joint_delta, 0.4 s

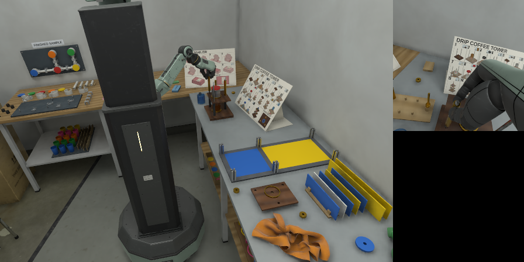R joints 55 5 121 -14 -83 46, 371 -452 244, 34 -10 -94, -15 -99 5, 1, tips 20 40 148, 22 68 150, 8 54 76, -13 51 67. Torso joints 726. Base. Camera -1233 -145 885, 83 -10 -54, -17 -98 -7

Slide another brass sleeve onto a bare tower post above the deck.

R500485483498533509499t501513496i502486495m500499501r500500500 B500500500
